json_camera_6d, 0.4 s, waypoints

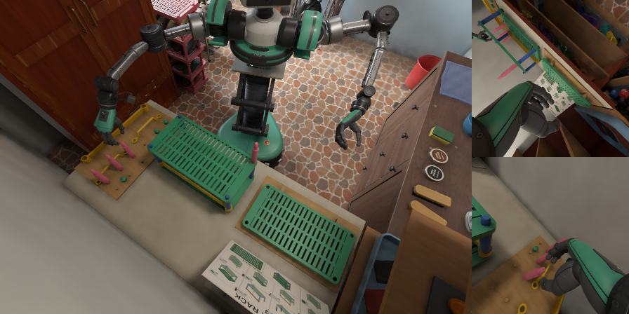R -492 -84 965, -1 47 88, -31 84 -45, 39, tips 15 20 124, 24 74 126, 6 74 126, -10 40 66, -21 39 60. L 471 -49 937, 15 95 -27, 94 -22 -26, 34, tips 15 -23 125, 21 -71 125, 4 -71 125, -12 -72 122, -27 -74 109. Base. Camera 1820, 1 -46 -89
{"right": {"position": [-0.492, -0.084, 0.965], "rotation": [0.952, 0.272, -0.138, -0.305, 0.841, -0.446], "gripper": 0.039, "thumb": [0.015, 0.020, 0.124], "index": [0.024, 0.074, 0.126], "middle": [0.006, 0.074, 0.126], "ring": [-0.010, 0.040, 0.066], "little": [-0.021, 0.039, 0.060]}, "left": {"position": [0.471, -0.049, 0.937], "rotation": [0.302, 0.217, 0.928, 0.941, -0.221, -0.255], "gripper": 0.034, "thumb": [0.015, -0.023, 0.125], "index": [0.021, -0.071, 0.125], "middle": [0.004, -0.071, 0.125], "ring": [-0.012, -0.072, 0.122], "little": [-0.027, -0.074, 0.109]}, "base": [0.000, 0.000, 0.000]}

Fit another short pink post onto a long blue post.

{"right": {"position": [-0.496, -0.067, 0.991], "rotation": [0.952, 0.276, -0.135, -0.307, 0.840, -0.448], "gripper": 0.039, "thumb": [0.015, 0.020, 0.124], "index": [0.024, 0.074, 0.126], "middle": [0.006, 0.073, 0.126], "ring": [-0.010, 0.040, 0.066], "little": [-0.021, 0.039, 0.059]}, "left": {"position": [0.472, -0.049, 0.938], "rotation": [0.302, 0.217, 0.928, 0.941, -0.221, -0.255], "gripper": 0.033, "thumb": [0.015, -0.023, 0.125], "index": [0.021, -0.072, 0.125], "middle": [0.004, -0.071, 0.125], "ring": [-0.012, -0.071, 0.122], "little": [-0.027, -0.074, 0.109]}, "base": [0.000, 0.000, 0.000]}
